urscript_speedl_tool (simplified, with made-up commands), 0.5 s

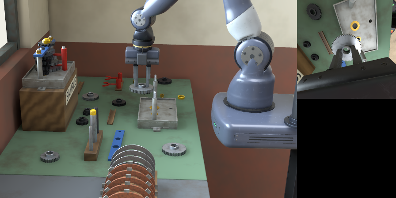R -13 537 1542, -1 100 0, 100 1 -2, 27. Camera 669, 1 36 93, 100 -2 0

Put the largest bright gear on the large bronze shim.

speedl(in_tool([0.075, 0.087, 0.129, 0.00, 0.00, 0.00]), a=5)
rq_move(215)
